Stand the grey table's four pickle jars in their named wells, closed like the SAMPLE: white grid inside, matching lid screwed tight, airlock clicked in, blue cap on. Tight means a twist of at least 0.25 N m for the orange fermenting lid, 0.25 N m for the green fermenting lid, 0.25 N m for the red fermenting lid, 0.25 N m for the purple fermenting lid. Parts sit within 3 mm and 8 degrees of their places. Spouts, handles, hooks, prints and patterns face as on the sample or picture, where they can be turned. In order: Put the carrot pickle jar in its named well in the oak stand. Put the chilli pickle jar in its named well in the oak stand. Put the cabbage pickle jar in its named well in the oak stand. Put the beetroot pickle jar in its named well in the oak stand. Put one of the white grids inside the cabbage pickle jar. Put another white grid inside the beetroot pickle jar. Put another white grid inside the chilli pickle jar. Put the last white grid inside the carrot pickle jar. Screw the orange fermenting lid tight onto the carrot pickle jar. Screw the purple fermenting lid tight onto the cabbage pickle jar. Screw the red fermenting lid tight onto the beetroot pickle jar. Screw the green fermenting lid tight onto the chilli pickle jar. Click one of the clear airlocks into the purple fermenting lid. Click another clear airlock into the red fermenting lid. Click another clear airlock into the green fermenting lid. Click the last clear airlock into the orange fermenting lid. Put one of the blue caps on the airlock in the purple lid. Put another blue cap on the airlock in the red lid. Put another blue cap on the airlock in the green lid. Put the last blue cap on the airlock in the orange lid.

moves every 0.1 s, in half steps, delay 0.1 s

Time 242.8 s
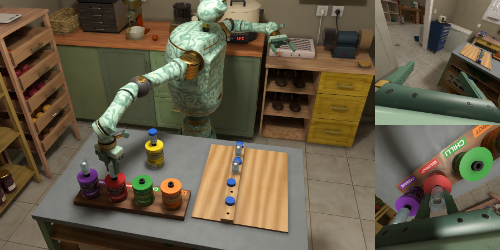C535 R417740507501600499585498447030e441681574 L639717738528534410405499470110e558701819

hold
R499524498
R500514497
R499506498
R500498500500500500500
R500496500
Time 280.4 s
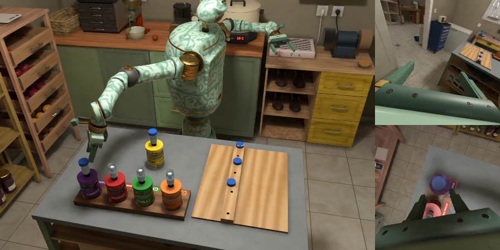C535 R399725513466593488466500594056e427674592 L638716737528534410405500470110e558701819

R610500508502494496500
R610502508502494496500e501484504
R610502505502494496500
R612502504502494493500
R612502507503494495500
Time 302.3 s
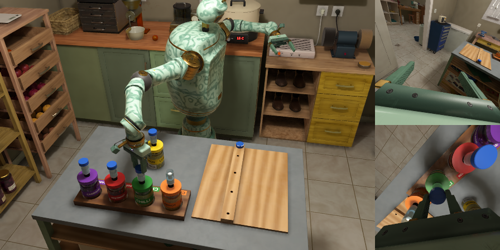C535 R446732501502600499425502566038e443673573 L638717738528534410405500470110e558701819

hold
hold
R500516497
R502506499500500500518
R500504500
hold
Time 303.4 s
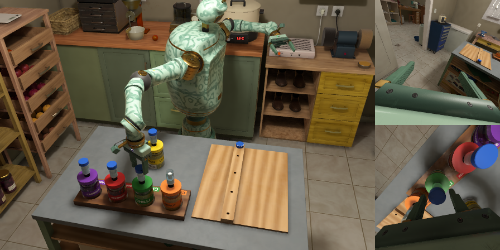C535 R446732501502600499425502566056e443673574 L638716737528534410405500470110e558701819

R504478502
R520476515500496500500
R542476533501492502500
R563482552501490502500
R580490563501488502500
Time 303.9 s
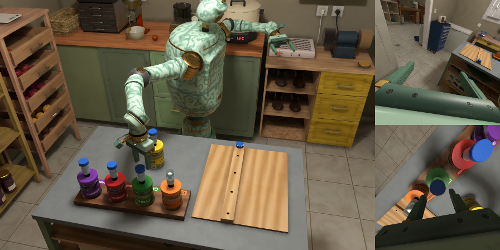C535 R452726506501600500423501564056e439668578 L638716737528534410405500470110e558701819

R589498567503486500500
R592504565502486499500
R592508565502486499500e493494511
R594512565502484499500
R592512562502484499500
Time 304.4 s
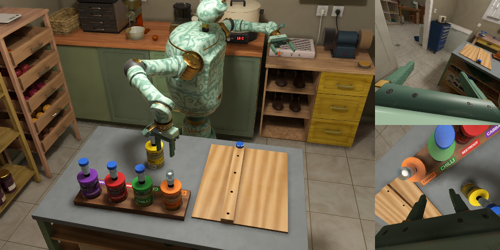C535 R475726523500600500416500554056e437663583 L638716737528534410405500470110e558701819

R592514562502484499500
R592514562502484499500
R595514562502484499500
R595514562500486497500
R592516562500486497500e531520465
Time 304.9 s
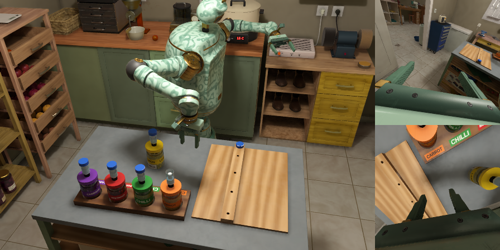C535 R499730539499600500409499541056e442663578 L638716737528534410405500470110e558701819

R590518563502486499500
R589522561502484499500
R586530564502484499500
R582536565502484499500
R577542566500486497500
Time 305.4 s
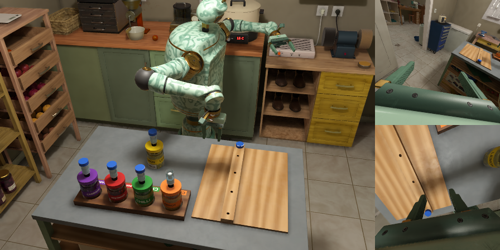C535 R525737557499600500404499526056e454671566 L638716737528534410405500470110e558701819

R574550569500486497500
R569554568500486500500
R564558566500484500500
R563562565502484499500
R562562566502486499500
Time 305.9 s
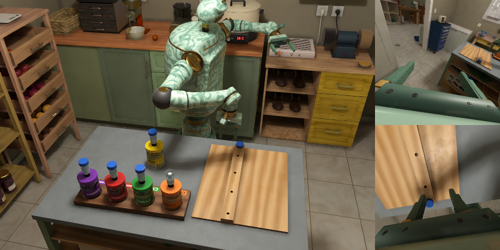C535 R543752574500600500401499513056e473693557 L638716737528534410405500470110e558701819

R559558563499486498500
R554554559499488498500
R540538542499490498500e552546507
R524524527
R512510511502498499500
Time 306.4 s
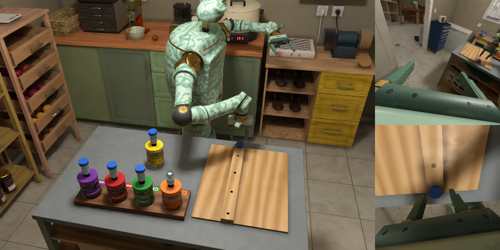C535 R555763587500600500400500504056e489709558 L638716737528534410405500470110e558701819

hold
hold
R498498501
hold
hold
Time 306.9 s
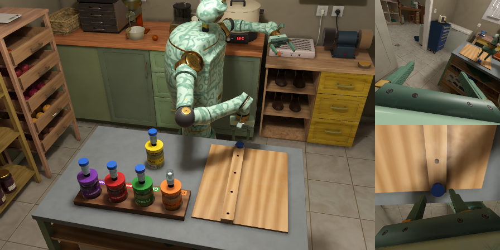C535 R556764588500600501400500503056e489709558 L638716737528534410405500470110e558701819

hold
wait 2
R499510498
R499522498499498498500
R499534498
R500538500
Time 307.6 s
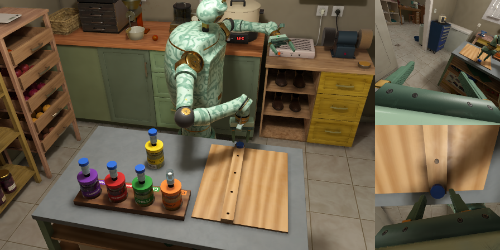C535 R556770587501600500400501502056e489711559 L638716737528534410405500470110e558701819

R500530500
R500518500
hold
hold
hold
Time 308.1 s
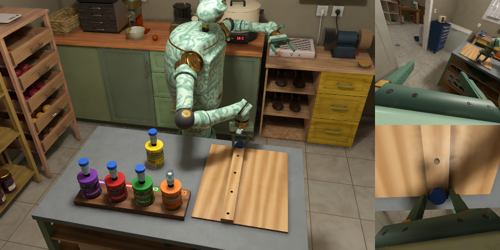C535 R556773587501600500400501502056e489713560 L638716737528534410405500470110e558701819

R498500501498500501460
R498500501498500501460
R500498500500500500460
R499498498500500500490
R499500498500500500490
R500500500500500500490
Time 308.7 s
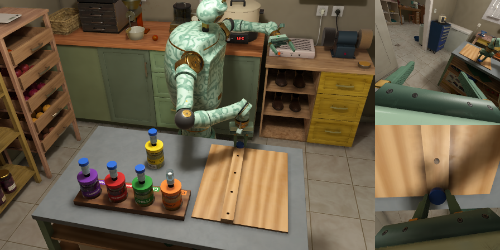C535 R556773587500600499400500502038e489713560 L638716737528534410405500470110e558701819

hold
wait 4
R498488501
R496474498
R487458485
R473448467
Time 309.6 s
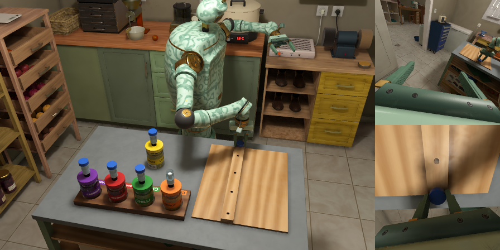C535 R555768586500600499400500502038e488710559 L638716737528534410405500470110e558701819

R459436453
R450430442
R445428439
R445428436
R445430436
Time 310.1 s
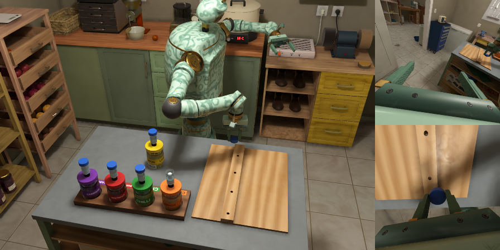C535 R542750572501600500400501502038e471690558 L638716737528534410405500470110e558701819

R444432435
R443436433
R439440429500500503500
R436450428e451454532
R434456425e454464532
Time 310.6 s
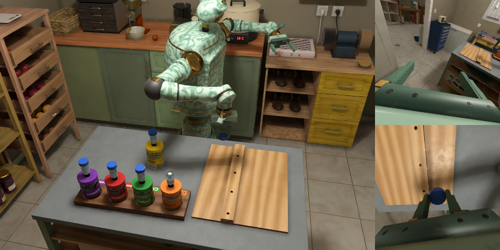C535 R526734554500600500400500502038e455672565 L638716737528534410405500470110e558701819

R432464424e460472530
R430472421e469480525
R428478419
R430482421
R430484418
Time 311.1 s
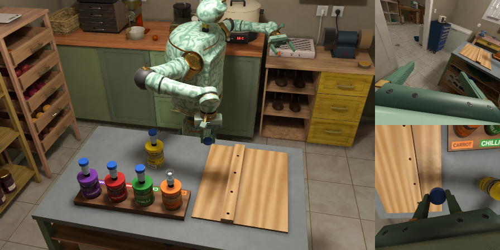C535 R510727535500600500400500502038e447667572 L638716737528534410405500470110e558701819

R428484419
R428486419
R428486419
R430488418
R431492419497502503500e519526479
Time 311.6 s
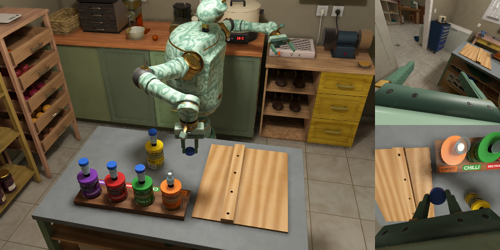C535 R491723514501600500400501502038e448669571 L638716737528534410405500470110e558701819

R434496422
R439500429
R457504447
R473506467
R490502485
